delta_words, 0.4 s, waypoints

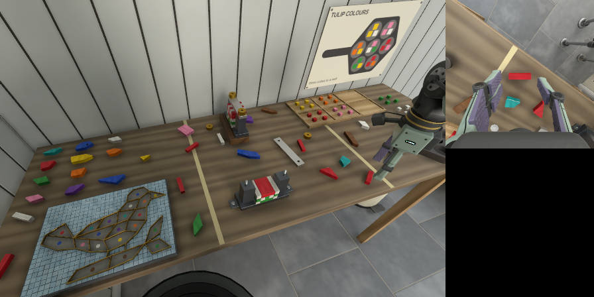R 433 423 354, 0 100 1, -61 0 -80, 62. Base. Camera 486, 0 71 71, 100 0 0

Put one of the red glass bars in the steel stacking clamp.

R down 42 B500500500
